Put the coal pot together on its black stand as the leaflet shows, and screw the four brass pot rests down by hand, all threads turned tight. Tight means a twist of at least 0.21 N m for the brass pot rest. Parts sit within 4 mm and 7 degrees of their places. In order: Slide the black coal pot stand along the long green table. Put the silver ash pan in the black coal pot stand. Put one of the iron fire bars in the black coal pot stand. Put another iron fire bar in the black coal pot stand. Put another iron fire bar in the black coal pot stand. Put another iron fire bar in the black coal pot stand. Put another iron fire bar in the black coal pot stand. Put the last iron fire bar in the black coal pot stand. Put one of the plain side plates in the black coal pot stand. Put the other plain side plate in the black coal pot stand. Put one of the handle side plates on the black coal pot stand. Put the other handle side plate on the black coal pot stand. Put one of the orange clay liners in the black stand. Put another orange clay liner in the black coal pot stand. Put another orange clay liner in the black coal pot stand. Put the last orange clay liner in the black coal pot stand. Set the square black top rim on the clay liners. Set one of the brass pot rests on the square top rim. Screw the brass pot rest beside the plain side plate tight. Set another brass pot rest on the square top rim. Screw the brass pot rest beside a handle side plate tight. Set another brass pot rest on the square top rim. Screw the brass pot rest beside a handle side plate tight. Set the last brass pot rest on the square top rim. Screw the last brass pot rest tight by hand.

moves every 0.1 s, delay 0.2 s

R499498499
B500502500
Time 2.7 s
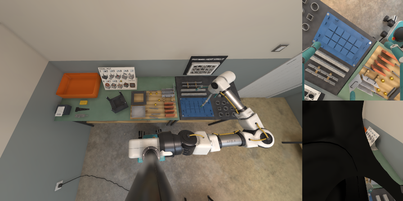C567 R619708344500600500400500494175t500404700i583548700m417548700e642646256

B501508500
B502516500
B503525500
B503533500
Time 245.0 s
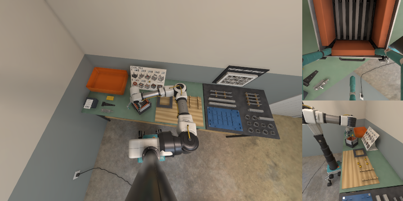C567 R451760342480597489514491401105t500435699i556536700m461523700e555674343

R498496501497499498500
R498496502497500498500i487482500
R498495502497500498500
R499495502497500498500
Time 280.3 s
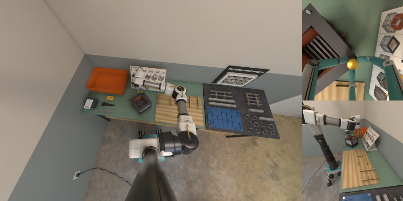C567 R474755385500600499572501569025t500482699i516510700m483509699e554681340

R500498499501556500500t500503499i496498499m504498499
R500498499501534500500t500499500i501500500m500500499
R500498499500516500500t500498500i501500500m499500500
Rt500498500i501501500m499500500
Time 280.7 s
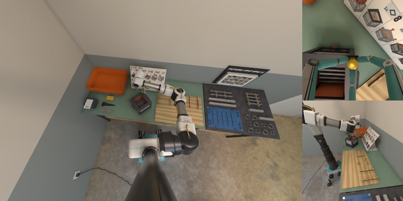C567 R474754385500600500600500507027t500481699i517510700m481510700e554686339

Rt500498500i502501500m499501500
Rt500497500i503502500m497501500
Rt500498500i503502500m498501500
Ri503502500m499501500
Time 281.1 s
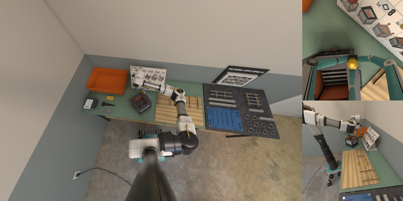C567 R474754385499600500600501502033t500478699i519511700m479511700e554686339

R499500499500486499500t500499501m500501500e500494502
R499499499500463500500i501500500
R499499499500441500500
R499499499500428500500e503484505
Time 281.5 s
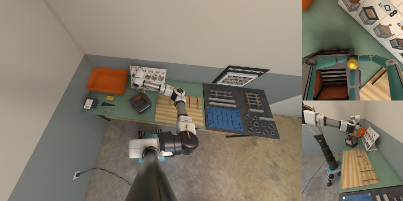C567 R474754385500600500599500516037t500476700i522513700m478512700e554685339

R499499499500423500500
R499499499500421500500
R499499499500420500500e502485504
R499498499500420500500t500499500
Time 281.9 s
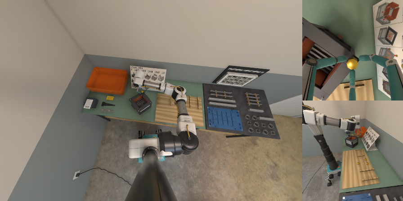C567 R474754385500600500555500583037t500476700i522513700m478512700e555680341

R499498499500420500500
R499499499500420500500e501487503
R499499499500420500500
R499499499500420500500
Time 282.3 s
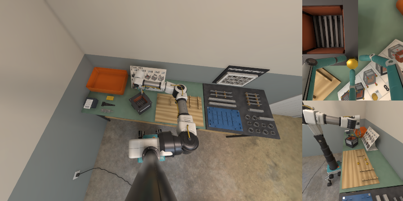C567 R474754385500600500469500595038t500475700i522513700m478512700e555675342

R499499499500421500500
R499499499500421500500e500489502
R500499498500420500500
R499498499500420500500
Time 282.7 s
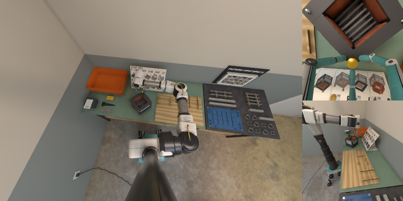C567 R474754385500600500406500535038t500475700i522513700m478512700e555672343

R499499499500420500500
R499499499500420500500e498492502
R499499499500420500500
R499499499500420500500
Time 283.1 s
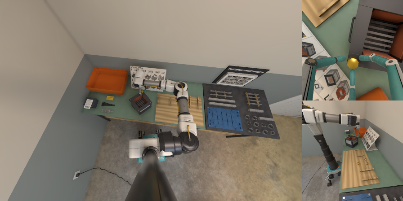C567 R474755385500600500414500449038t500475700i522513700m478512700e555670343

R499498498500420500500e500491501
R499499498500420500500
R499499499501421500500
R499499499501421500500e500492501
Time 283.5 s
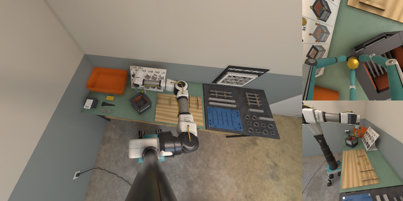C567 R474754385500600499487499401038t500475700i522513700m478512700e555667344

R499499499500420500500t500506500i495497500m505498500
R500499499500420500500
R499499499500434500500t500506500i495497500m505497500
R499498499500458500500t500506500i494497500m501499500
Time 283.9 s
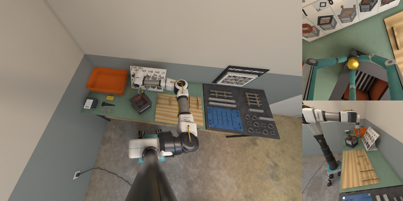C567 R474755385500600500569500428029t500480700i518510700m482511700e555665344

R499498499500479500500t500502499i498499499m503499499
Rt500506498i493495497m510497497
Rt500509496i488492495m515494495
hold
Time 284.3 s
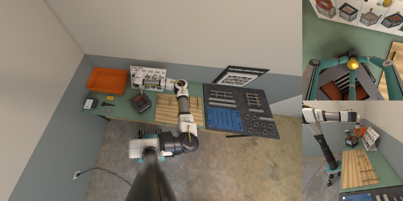C567 R474755385500600500591500458026t500482700i517510700m482509700e555664344

hold
Rt500508498m513494496
hold
R500497499
R500496499
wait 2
R500497499501525500500t500510497i487492495m515494495e501499500
R500497499501550500500t500511496i486491494m517493494
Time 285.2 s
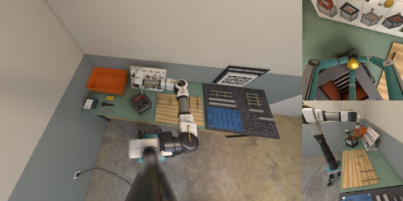C567 R474755385500600499591500458025t500482699i516509700m483509700e555664344

R500497499500569500500t500512496i484491494m517492494
R500497499500576500500i483493494m517490494e499504500
R500497499500578500500
R500496498500579500500m516489494
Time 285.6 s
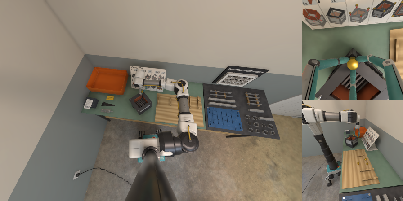C567 R475755385500600500557500418024t500483699i517508700m484511700e556666344

R499496498500579500500e501504499
R499496499500579500500
R499496499500579500500
R499497499500580500500
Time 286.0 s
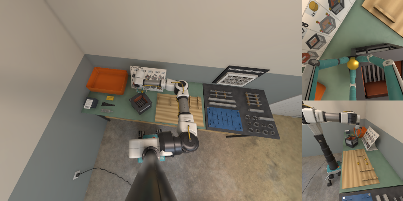C567 R475755385500600500473500404024t500483699i516509700m484510700e556667343

R499497499500580500500e499507499
R499497499500580500500i482493494
R498497499500579500500
R498497499500579500500e498507499
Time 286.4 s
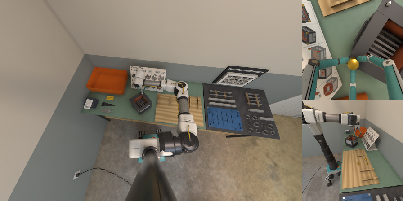C567 R475755385500600500408500461024t500483699i517509700m484510700e556670343

R498497499500579500500
R498496499500580500500i481494494m514489494
R498497500500580500500
R499497500500580500500e499509498
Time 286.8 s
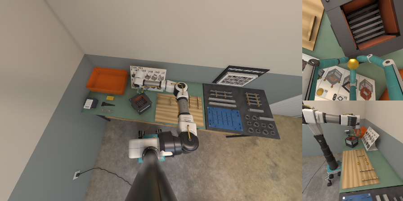C567 R475755385500600500411500547024t500482699i517508700m485509700e556673342

R499497500500579500500
R499496500500579500500
R499497500500579500500
R499497500500580499500e497511497
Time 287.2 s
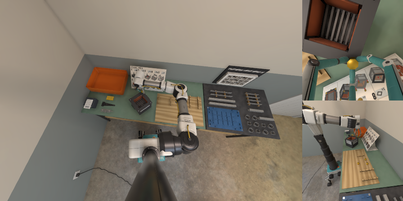C567 R474755385500600499481501598024t500482699i516508700m484508700e556676342

R499497500501580499500
R500497499501580499500i483495494m517492494
R500497499501579500500e498514496
R500497499500575500500t500509498i488495496m513494495
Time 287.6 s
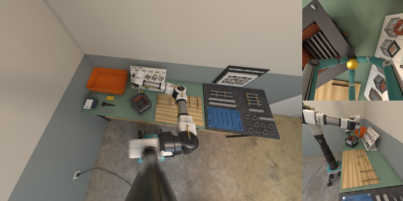C567 R474755385500600500565500576024t500482699i515509700m483508700e555681340

R500497499500556500500t500503500i496498499m504498499
R500497499500535500500t500499500i501500500m499500500
Rt500499500i501501500m499500500
Rt500499499i501501499m499500499
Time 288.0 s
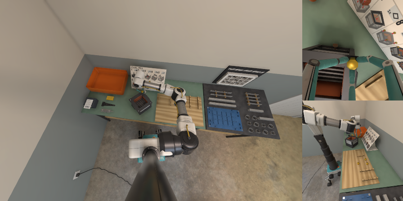C567 R474755385499600500599501511026t500481700i516509700m482509700e555685339

Rt500498499i502501499m499500499
Rt500495500i505503500m497502500
Rm497503500
Rt500498500m499502500
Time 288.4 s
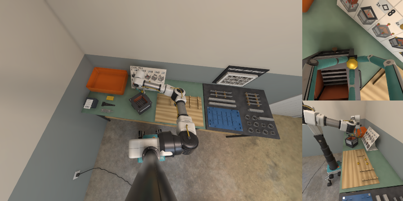C567 R475754385499600500600501502031t500478699i518510699m480510700e555685339

hold
hold
R499500498
R499501498
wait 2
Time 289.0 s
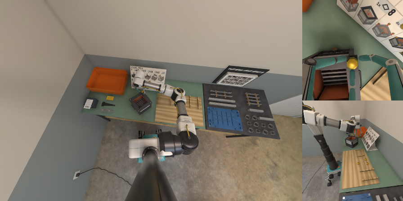C567 R475755385500600500600500502038t500475699i522512700m478512700e554685339

R499499499
hold
hold
R499499499500475500500e501491503
R499499499500450500500
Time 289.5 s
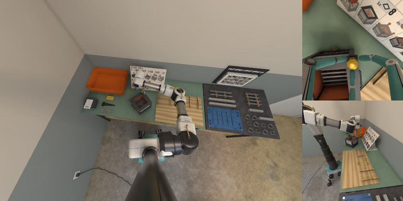C567 R474755385500600500600500502038t500475699i522512700m478512700e554686339

R499498499500431500500
R499498499500424500500
R499498499500422500500e502484505
R499498499501421500500
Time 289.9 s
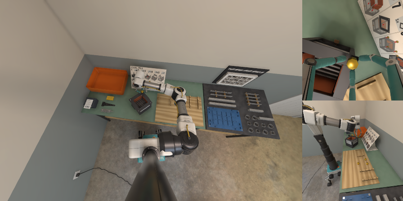C567 R474755385500600500579500561038t500475699i522512700m478512700e555682340

R499499499500420500500
R499499498500420500500e500486504
R499499498500420500500
R499498499500421500500
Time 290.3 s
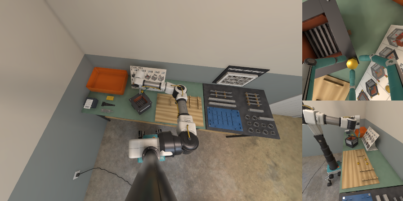C567 R474755385500600500502500600038t500475699i522512700m478512700e555677342

R500499499500421500500
R499499499500420500500e499488503
R499499499500420500500
R499498499500420500500
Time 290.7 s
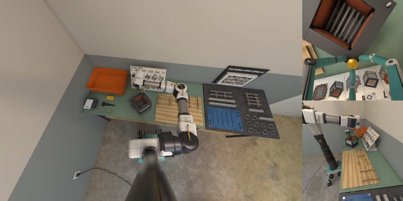C567 R474755385500600500423500564038t500475699i522512700m478512700e556673343

R499498499500420500500
R499498499500420500500e498491502
R499499499500420500500
R499499499500420500500
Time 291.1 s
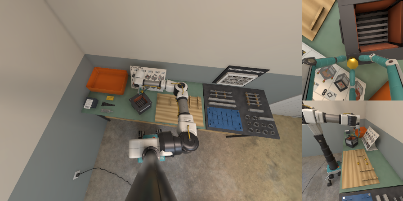C567 R474755385500600500402500480038t500475699i522512700m478512700e555670343

R499499499500421500500e500491501
R499499499501421500500
R500499498501420500500
R499499498500420500500
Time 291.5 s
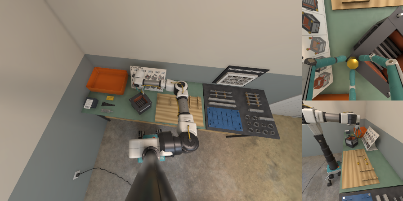C567 R474755385500600500454500411038t500475699i522512700m478512700e555667344

R499498499500420500500e499493501
R499498499500420500500t500502501i497499500m503499500
R499499499500420500500t500504501i495497500m505498500
R499499498500424500500t500505500m505498500e501494500
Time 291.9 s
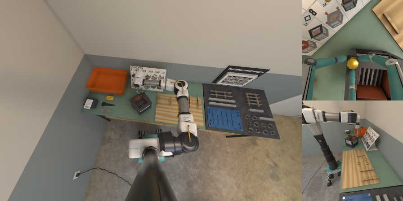C567 R474754385500600500541500409036t500475699i521512700m479512700e555665344

R499499499500445500500t500506500i495497500m505497500
Rt500506500i499499500m505497500
R499499499500488500500t500503499i496497498m505498498
R500499499t500506497i490492496m511496496
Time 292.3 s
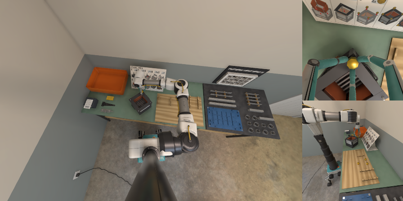C567 R474754385500600500589500455027t500481700i517511700m482509700e555663344

Rt500508497i487491495m513495495
Ri489492496
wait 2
Rm513496496
R500497500
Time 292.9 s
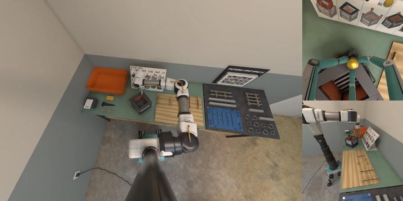C567 R475755385500600500590500457025t500481699i516510699m483509700e555664344

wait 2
R500497500500524500500t500510497i487491495m516495495
R500497500500549500500t500511496i485490494m517494494
R500497500501569500500t500512496i484490494m517493494e502505499
R500497500501577499500i483491494
R500497500500579499500t500511497i483492494m516491494e500503499
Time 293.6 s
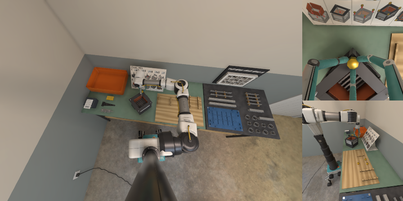C567 R475755385500600499566500425025t500482699i517509699m484510699e556665344

R500497499500580500500
R500498499500580500500
R500498499500580500500e501505499
R500497499500579500500
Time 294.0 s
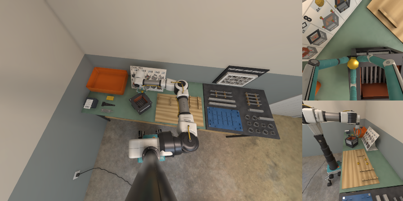C567 R475755385500600500484500401025t500482699i517509699m484511700e556667344

R499497499500579500500i482493494m516489494
R499497499500579500500
R499498499500580500500e498508499
R499498499500580500500
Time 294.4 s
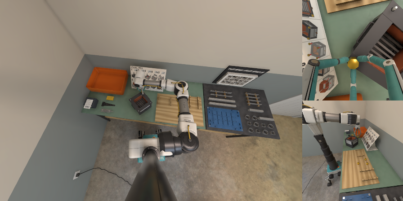C567 R475755385500600500413500450025t500482699i517509700m485511700e556669343

R499498499500580500500
R499498499500579500500t500510497i481494493m514490494e498508499
R499498499500579500500
R499498499500579500500
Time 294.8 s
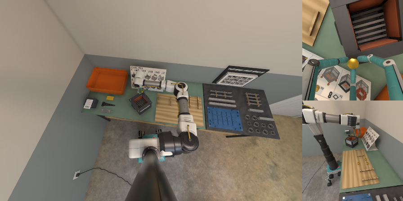C567 R475755385500600500407500537025t500482699i517509700m485510699e556672343

R499498500500580500500e499509498
R499498500500580500500
R499498500500580500500
R499498500500579500500e499511497
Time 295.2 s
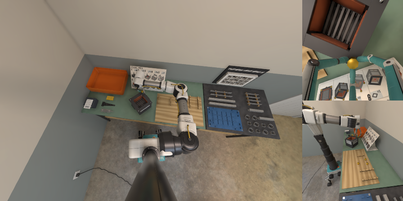C567 R475755385500600500470500595025t500481699i517509699m484509699e556675342

R499498500500579500500
R499497500500579500500
R499498500501580499500m516493494e497511497
R499498499500580499500
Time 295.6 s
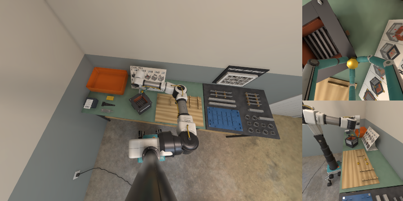C567 R475755385500600499555501583025t500481699i516510699m483508699e555679341

R499498499501576499500t500509497i488495496m513495495
R500498499501556500500t500503499i496498499m505498499
R500498499501534500500t500499500i501500500m500499500
R500498499500516500500t500498500m499500500
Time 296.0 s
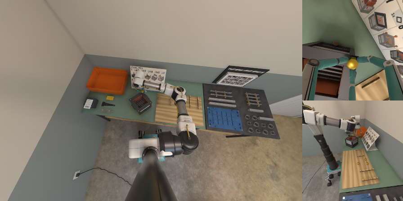C567 R474755385500600500599500515026t500481699i516510699m482509700e555683340

Rt500498500i502501500
Rt500498500i502502500m498500500
Rt500497500i503502500m497501500
Rt500498500
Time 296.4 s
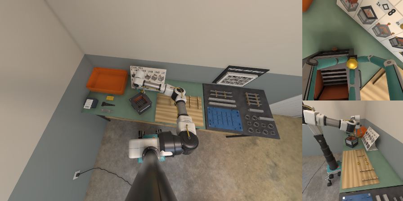C567 R475755385500600500600500501031t500478699i518511699m481510700e555684340

R499499499i502501500m499502499
R499499499500486500500
R499499499500463500500t500499500i501500500e501490503
R499499499500441500500i501500500m500501500
